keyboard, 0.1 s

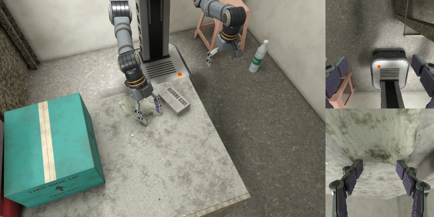R -39 793 488, 31 87 -37, 76 1 65, 67. L 261 761 739, 0 100 0, -95 0 -32, 106. Camera 1590, 1 84 55, 100 -1 0

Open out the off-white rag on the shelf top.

R> s1 x1
